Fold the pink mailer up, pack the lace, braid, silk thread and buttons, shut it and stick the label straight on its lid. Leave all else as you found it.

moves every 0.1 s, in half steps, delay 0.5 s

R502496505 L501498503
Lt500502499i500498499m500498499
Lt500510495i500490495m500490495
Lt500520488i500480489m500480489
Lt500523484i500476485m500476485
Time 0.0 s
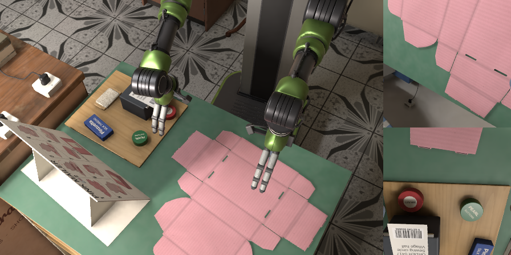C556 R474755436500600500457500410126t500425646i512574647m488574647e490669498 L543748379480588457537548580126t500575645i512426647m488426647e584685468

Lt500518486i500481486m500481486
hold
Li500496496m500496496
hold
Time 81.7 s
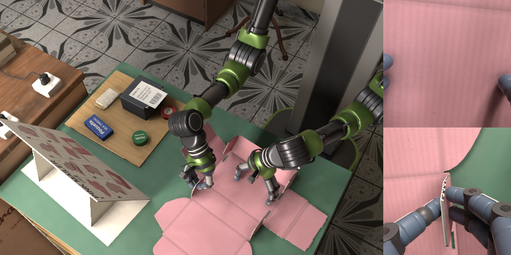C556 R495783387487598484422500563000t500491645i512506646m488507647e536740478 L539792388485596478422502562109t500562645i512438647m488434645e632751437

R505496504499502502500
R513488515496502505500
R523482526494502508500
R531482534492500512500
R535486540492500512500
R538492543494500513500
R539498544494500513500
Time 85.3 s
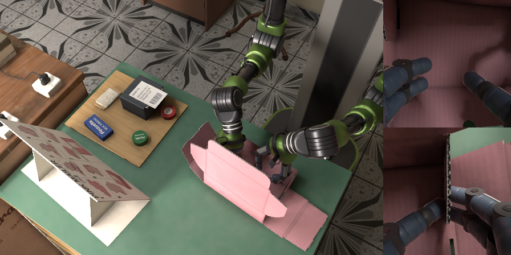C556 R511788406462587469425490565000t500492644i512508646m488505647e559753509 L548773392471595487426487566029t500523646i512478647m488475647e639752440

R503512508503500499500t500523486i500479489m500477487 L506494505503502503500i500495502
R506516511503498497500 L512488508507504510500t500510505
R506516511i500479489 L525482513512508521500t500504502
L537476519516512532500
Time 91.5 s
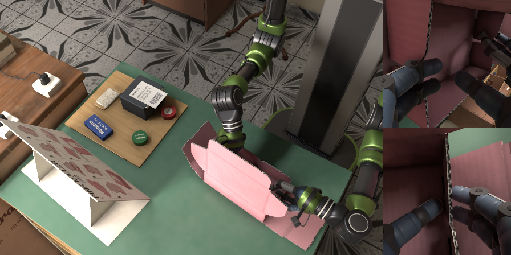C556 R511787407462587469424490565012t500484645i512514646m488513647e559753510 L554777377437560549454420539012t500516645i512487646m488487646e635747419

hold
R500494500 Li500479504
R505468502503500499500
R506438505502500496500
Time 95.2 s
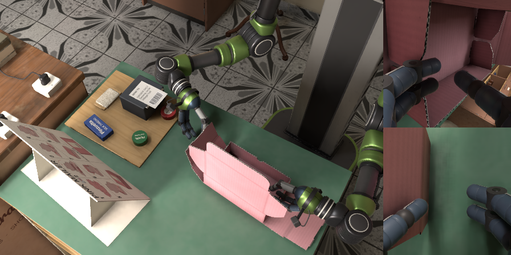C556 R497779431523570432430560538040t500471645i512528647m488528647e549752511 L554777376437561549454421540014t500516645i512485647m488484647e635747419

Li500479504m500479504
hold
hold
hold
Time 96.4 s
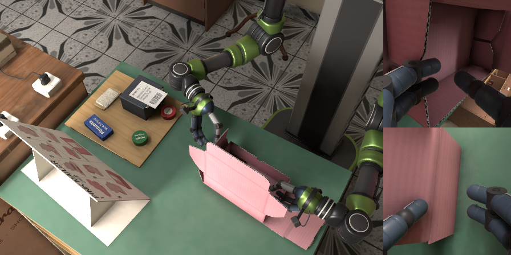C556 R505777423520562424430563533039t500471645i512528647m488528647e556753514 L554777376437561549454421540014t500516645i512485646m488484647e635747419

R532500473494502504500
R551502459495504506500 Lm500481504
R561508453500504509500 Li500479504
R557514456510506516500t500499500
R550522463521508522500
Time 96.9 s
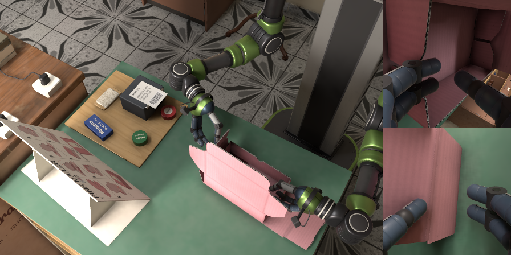C556 R506777423520562424430563533040t500470646i512528647m488528647e556753514 L554777376437561549454421540014t500516645i512485646m488485647e635747419

R536526474528512530500
R524526485531514534500t500498500
R516524494532514536500t500499500
R511522496532514536500 Li500479503m500482503
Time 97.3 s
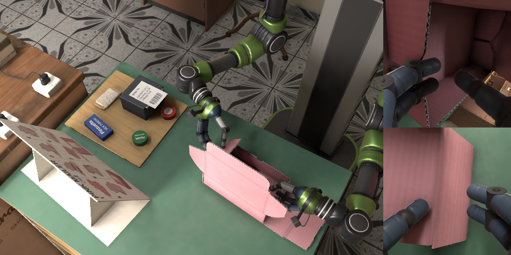C556 R511777418517561423429562533038t500473645i512528647m488528647e560753516 L554777376437561549454421540014t500516645i512485647m488484647e635747419

R507522499533514539500t500501500
R504522500533514539500t500503499i500496499m500496499
R502526501531514538500t500506499i500495499m500495499
R501534503528514535500t500502501i500501500m500501500
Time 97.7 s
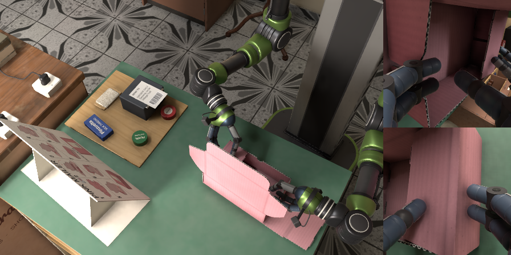C556 R518780414504572430423547544042t500469645i512528647m488528647e564753519 L554777376437561549454421540014t500516645i512485647m488485647e635747419

R501534503522510525500t500501501m500502500
R499524502513506515500t500500501i500503500 Lm500480504
Ri500501500
hold
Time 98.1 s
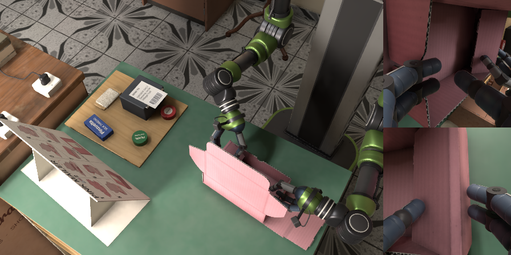C556 R519784414483581444420521556041t500469645i512527647m488528647e566753522 L554777376437561549454421540013t500516645i512486647m488486647e635747419

Li500478503
hold
Ri500495500m500495500
R496502498
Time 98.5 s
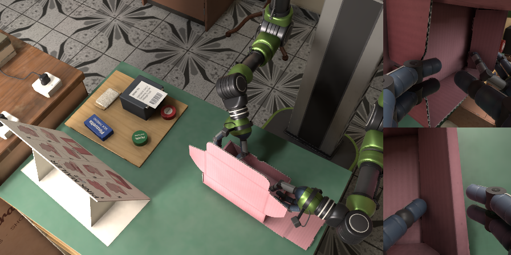C556 R519788415467584457422502562040t500470646i512528647m488528646e566753523 L554777376437561549454421540013t500516645i512486647m488486647e635747419

R494500499i500495500 Li500478504
R491500500i500495500m500495500
R491500500i500495500m500495500 L499516506m500479504
R493500501i500495500 L499500506
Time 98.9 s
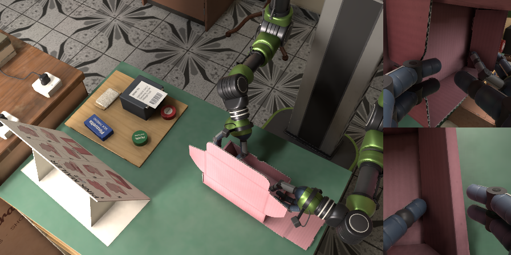C556 R519789415466584457422500562041t500470646i512528647m488528646e566753523 L554777376437561549454421540013t500516645i512486646m488486647e635747419

Ri500495500m500495500 L501480507i500478504
Ri500495500m500495500 L502462510
Ri500495500 L502454510i500485502m500487502
Rt500508498i500495498m500496499 L503462508i500494501m500495501
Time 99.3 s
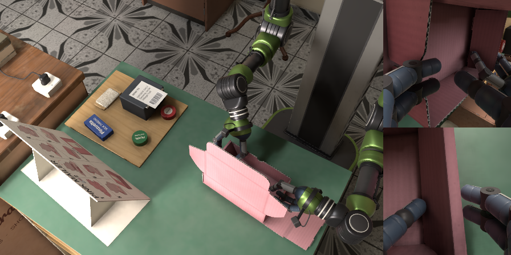C556 R518788415467584457422500562035t500470646i512521647m488522646e566753523 L554777376437561549454421540013t500516645i512486646m488486647e635747419

Rt500519494i500488495m500489496 Li500505499m500503499
Rt500528489i500481491m500482492 Li500516497m500514497
Rt500525489i500480491m500481491 Li500517497m500515497
Rt500521491i500480492m500481492 Li500512497m500512497
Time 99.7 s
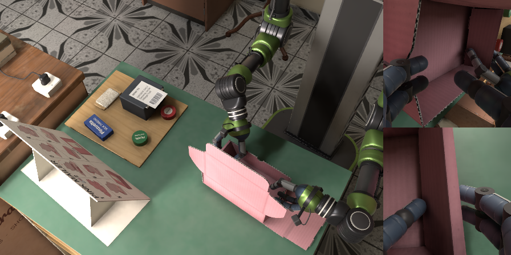C556 R517789415466584458422500562030t500470646i512517647m488517647e566753523 L554773377438561549453421539028t500516645i512469650m488471650e635748420

Ri500482492m500484493
Ri500483493m500485494 Li500503499
Rt500520492 Lm500501500
R500498504
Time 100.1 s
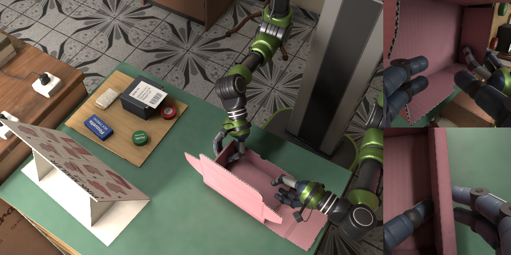C556 R517789415466584458422500562012t500481643i512510644m488510644e566753523 L554769377437560549454420539023t500516645i512476648m488476649e635748421

hold
hold
R501498503
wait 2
L492494514493492490500t500505500i500495500m500495500
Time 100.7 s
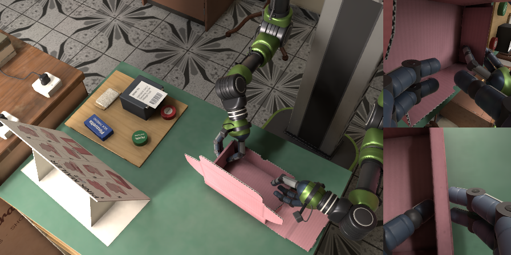C556 R517789415466584458422500562010t500481643i512508644m488508644e566753523 L554769377437560549454420539014t500516645i512485646m488485647e636748421

L483490528487482481500t500514500i500487500m500487500
L477486540481474474500t500521500i500479500m500479500
L476484544478472470500t500525500i500475500m500475500
L476484544478472470500t500521500i500479500m500479500
L474486543478472470500
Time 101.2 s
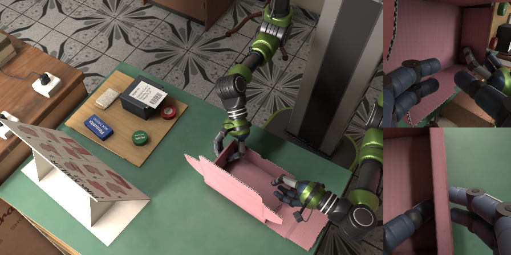C556 R517788415466584458422500562010t500481643i512508644m488508644e566753523 L554769377437560549454420539014t500516645i512485646m488485647e636748421

L470486541478470470500
L465488543479470469500
L448492547481470469500
L430502552485470469500i500499500
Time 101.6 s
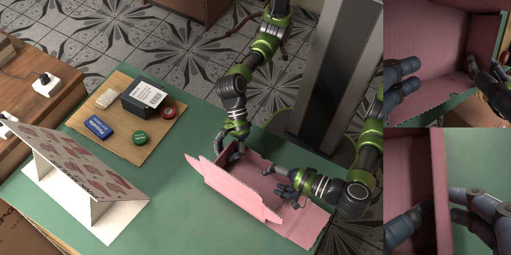C556 R517788415466584458422500562010t500481643i512508644m488508644e566753523 L551768383441573535438432539062t500540646i512462647m488462647e638750429

L407508555489468471500
L395518558491468472500
L397536552492472474500
L411550546495476478500
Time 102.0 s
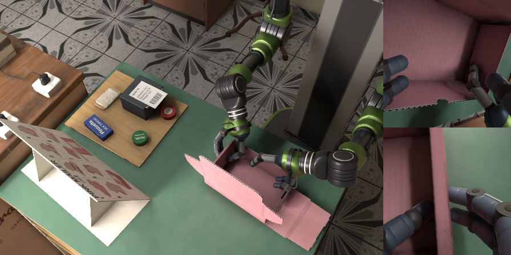C556 R517788415466584458422500562010t500481643i512508644m488508644e566753523 L546767389452586517422449535079t500549646i512453646m488453647e640752436

L442544531
hold
hold
hold
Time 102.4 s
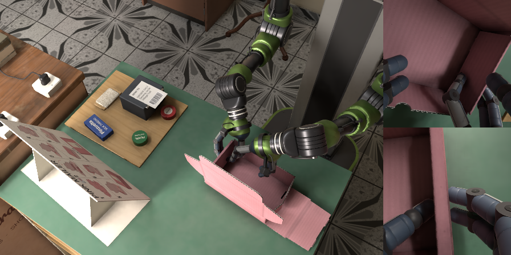C556 R517788415466584458422500562009t500481643i512508644m488508644e566753523 L532769397465594504409466523080t500549646i512452647m488453647e635751438

hold
R502498501i500483491
R502496501
hold
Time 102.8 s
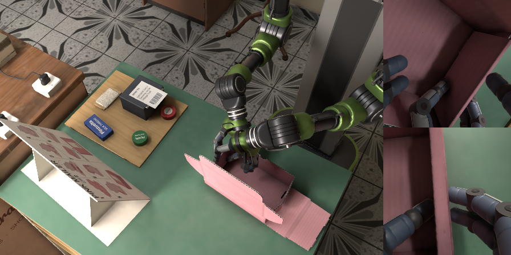C556 R517789415466584458422500562009t500481643i512508644m488508644e566753523 L522775401473596500405473516080t500549646i512452647m488453647e628750437

hold
R502496501
hold
hold
hold
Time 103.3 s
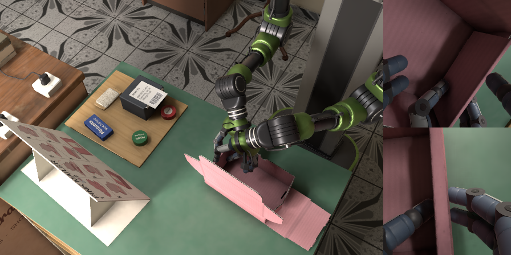C556 R517788415466584458422500562009t500481643i512508644m488508644e566753523 L522775401473596500405473516080t500549646i512452647m488453647e628750437

hold
hold
R502496501
hold
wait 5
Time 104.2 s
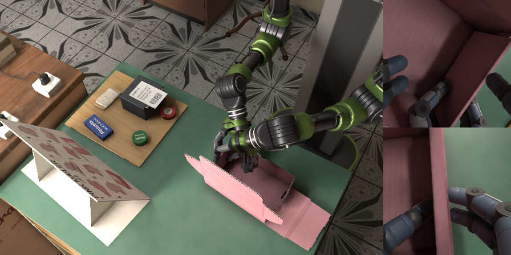C556 R517788415466584458422500562009t500481643i512508644m488508644e566753523 L522775401473596500405473516080t500549646i512452647m488453647e628750437

hold
Rt500510496i500491496m500493497
Rt500501500i500499500m500499500
Rt500499500i500501500m500501500
Rt500498500i500502500m500502500
R501498503
Ri500500499
R502500501
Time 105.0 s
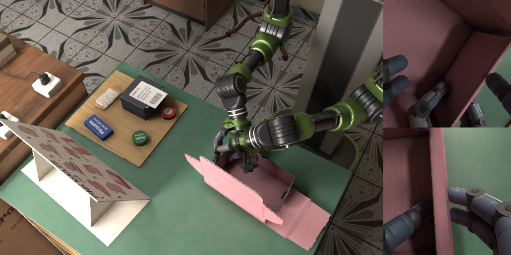C556 R517788415466584458422500562011t500480643i512508644m488508644e566753523 L522775401473596500405473516080t500549646i512452647m488453647e628750437

R503506499503500499500t500502499m500499499
R504512500i500499499
R505516498505500498500t500503499
R505516498504500495500i500498499m500498499
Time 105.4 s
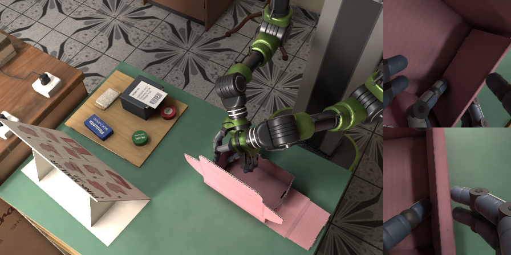C556 R517788415466584458422500562018t500476644i512512645m488512645e566753523 L522775401473596500405473516080t500549646i512452647m488453647e628750437

R505518498506500496500
R504516500m500498499
Ri500497499
Rm500497499
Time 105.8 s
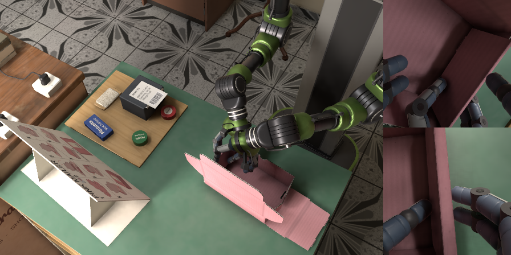C556 R518789415467585459422500562018t500477643i512512645m488512645e566753523 L522775401473596500405473516080t500549646i512452647m488453647e628750437

R502502501
hold
Ri500496499m500497499
Rt500501501i500500501m500501501
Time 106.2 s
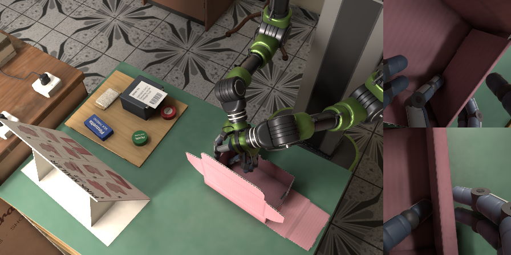C556 R518791415468586461422500563018t500478643i512512645m488512644e565753522 L522775401473596500405473516080t500549646i512452647m488453647e628750437

Rt500511497i500493498m500494498
Rt500521492i500486494m500486495
Rt500522490i500483492m500483493
Rt500519491i500483492m500484493
Rt500512496i500489496m500490497 L501498503
Rt500509498i500491498m500492498
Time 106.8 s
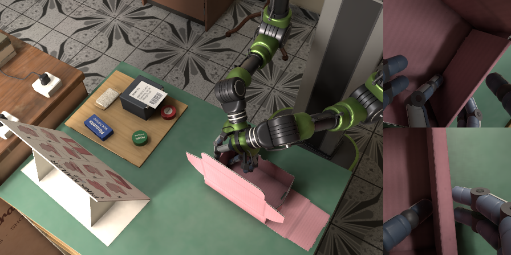C556 R518792415468587461422500563017t500478644i512512645m488512645e565753522 L522775401473596500405473516080t500549646i512452647m488453647e628750437

Rt500510497
R499496502t500512495i500490496m500490496
R497496503
hold
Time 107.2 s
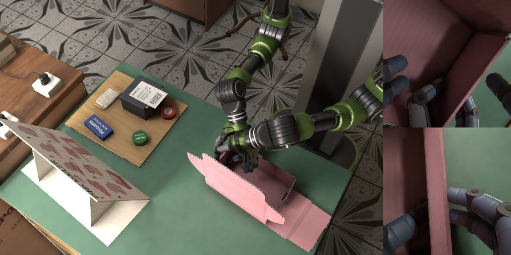C556 R518792415468587461422499563004t500486641i512507643m488507643e565753522 L522775401473596500405473516080t500549646i512452647m488453647e628750437

R498496504
hold
hold
hold
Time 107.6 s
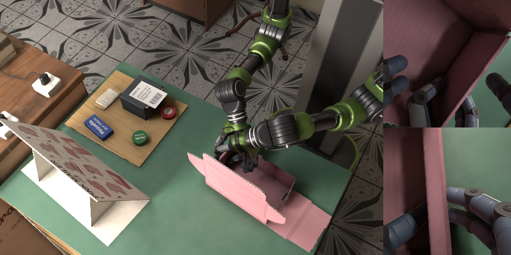C556 R518792415468587461422499562004t500485643i512506644m488506644e565753522 L522775401473596500405473516080t500549646i512452647m488453647e628750437

L503512497498498499500
L505522494498496499500
L507528494
L506526496500498500500
L505522498
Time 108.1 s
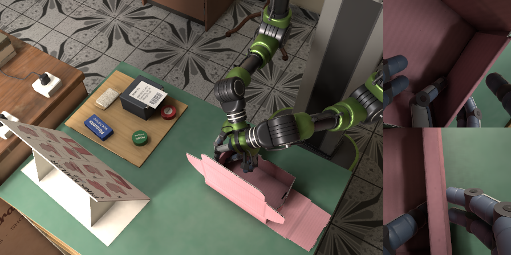C556 R517791415468587461422499562004t500485643i512506644m488506644e565753521 L522775401473596500405473516080t500549646i512452647m488453647e628750437

L505526498t500499500
Rt500516493i500487494m500488495 L503530497
Rt500518492i500485493m500486494 L503534497t500497500
Rt500521490i500483492m500484492 L503534497t500496501
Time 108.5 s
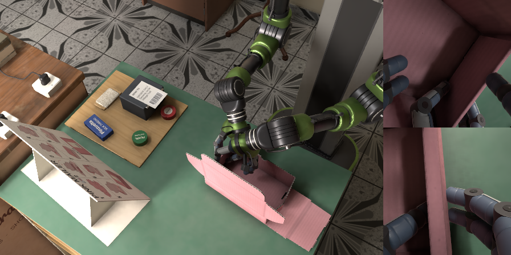C556 R517791415468587461422499562004t500485643i512506644m488506644e565753522 L523778401473596499405474514080t500549646i512452647m488453647e629750438

Lt500494501
Ri500482491m500483492 L503528497t500493502
Lt500491502
Lt500490502
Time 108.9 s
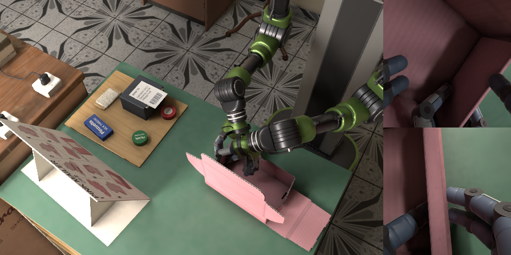C556 R517792415468586461422499563004t500485643i512506644m488506644e565753521 L523779400470595499405471515082t500552645i512452647m488453647e630751438

Lt500489502
Lt500488503
Lt500487503
Rt500516493i500487494m500488494 L502532496t500487502
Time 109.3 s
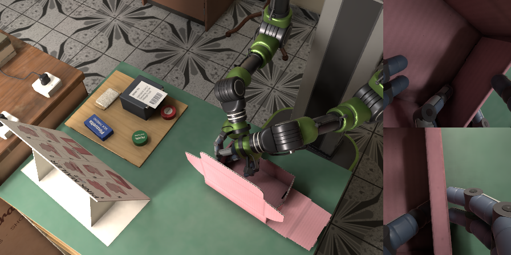C556 R517792415468586461422499563003t500486643i512506645m488506644e565753521 L523780400468595499406468515085t500554644i512452647m488453647e631751439

Rt500512496i500490496m500491496 L503542497t500487502
Rt500509497i500493497m500493497 L504552495t500487501
Rt500507498i500494498m500495498 L505562494t500486501
Rt500506498i500495498m500496498 L505564494
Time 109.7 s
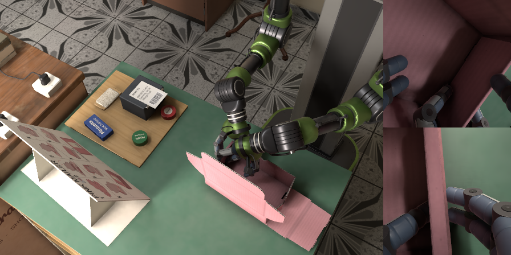C556 R517792415468586461422499563003t500485643i512506645m488506645e565753521 L523780400467595499407468515084t500553645i512452647m488453647e631751439

Rt500504499 Lt500484502
R499498497501500498500i500495497m500496498 Lt500482502
Rt500503499 Lt500480502
Ri500496498m500496498 Lt500479502
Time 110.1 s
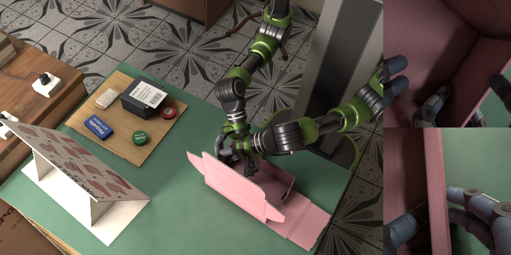C556 R518792416468586461422499563005t500484644i512506645m488506645e565753521 L523780401466594499407467515082t500552645i512452647m488453647e632751439

Rt500502499m500497498 Lt500478502
Lt500476502
Rt500503499i500495498m500496498 Lt500475502
Rt500506498i500493497m500494498 L502550495t500483502i500504500m500504500
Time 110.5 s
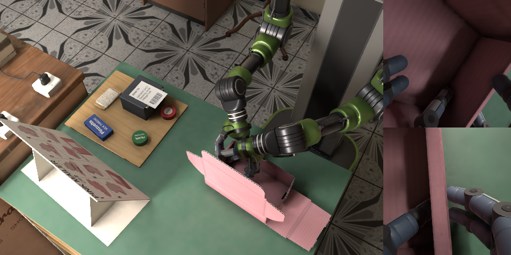C556 R518791416468586461422499563006t500484644i512507646m488507645e565753521 L524781400463593499408464516085t500555645i512452647m488453647e633751439

Rt500514494i500486494m500487495 L502534496t500483501i500512500m500511500
Rt500522488i500479489m500481490 L498516499t500485501i500512500m500511500
Rt500522489i500479489m500480490 L494496499t500485501i500512500m500512500
Rt500522489 L492480503t500485501i500512500m500512500
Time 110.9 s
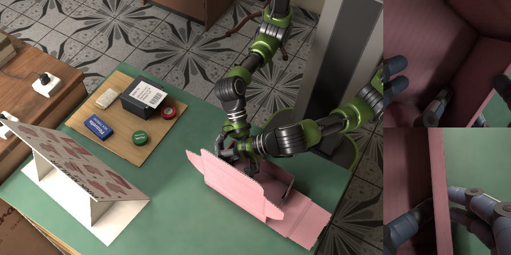C556 R518791416468587461422499563006t500484644i512508646m488507645e565753521 L523781401463593500408463516086t500555645i512452647m488453647e633751439

L495466502t500485501i500512500m500512500
Rm500481490 L504452502t500487501i500505500m500506500
R500500500 L535446491496506498500t500488500i500505500m500506499
L567446478495516506500t500488500
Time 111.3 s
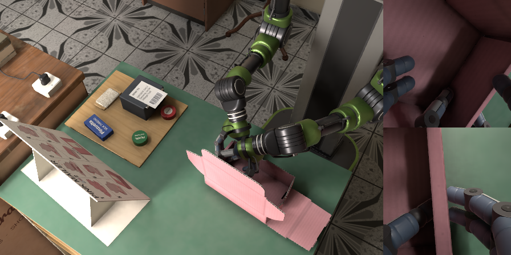C556 R518791416468587461422500563004t500486644i512506645m488506645e565753521 L524781400464593500408465515077t500555644i512461647m488461647e633751439

L595452468492522512500t500488500i500503500m500503500
L606454460491526516500t500498500i500503500m500503500
Rt500517492i500484492m500485492 L607462456493526516500t500490497i500510498m500509498
Rt500514494i500486493m500487493 L608472450494528519500t500498500i500501500m500501500
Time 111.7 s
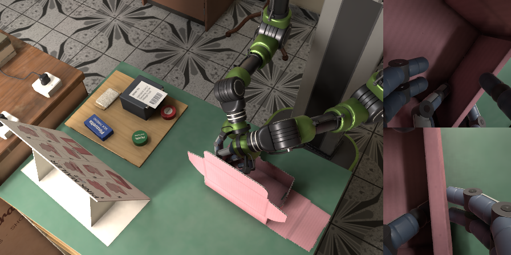C556 R517791415469587461422500563003t500486643i512506645m488506645e565753521 L523777400472596500405472514049t500540645i512474647m488474647e629751438

L605488442497528521500t500489497i500506498m500506498
Rt500515494m500487494 L604500435499528522500t500500501i500495501m500495501
L600512429501526522500i500496501
L595516431501526522500
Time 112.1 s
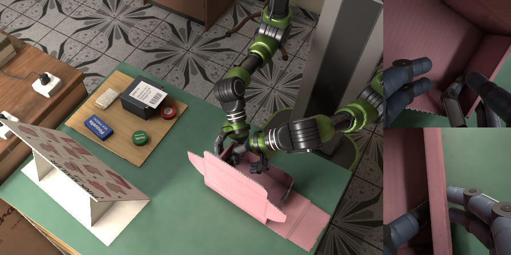C556 R517791415469587461422499563003t500486643i512506645m488506645e565753521 L535769396467594499408468524034t500528646i512477647m488477647e636752439

L570514448501518518500
hold
hold
Rt500518492i500484492m500485492
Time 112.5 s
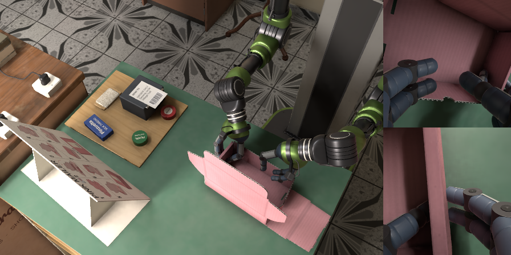C556 R517791415469587461422500563004t500485644i512506645m488506645e565753521 L551766387456590503417459539021t500521644i512482645m488482645e643753441

Rt500515494i500486494m500487494
hold
Rt500508497i500493497m500493497
Rt500501500i500500499m500499500
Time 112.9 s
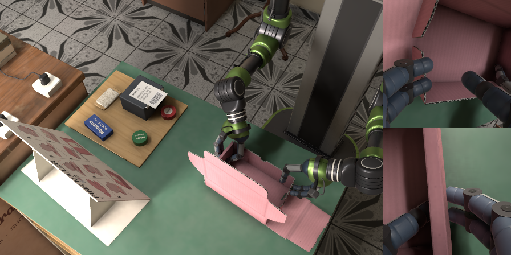C556 R518791415469587461422500563004t500485644i512506645m488506645e565753521 L563768378448585508427450547029t500524645i512478647m488477646e644753439

Rt500499500i500501500m500501500
Rt500498500i500503500m500503500
Rt500497500i500503500m500504500
Rt500491500i500513500m500513500
Rt500481501i500521501m500521501
Rt500475501i500526501m500527501
Ri500523501m500522501
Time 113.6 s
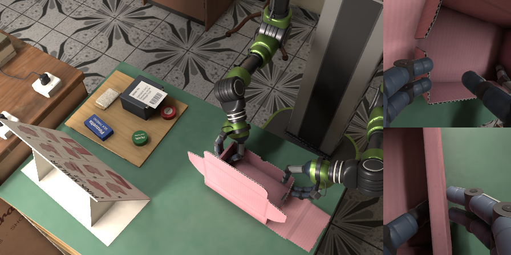C556 R518791415469587461422500563007t500484644i512507646m488507645e565753521 L564768378448585509427450547029t500524645i512478647m488477646e644753438

Rt500491500i500515500m500514500
Rt500499500m500507500
hold
hold
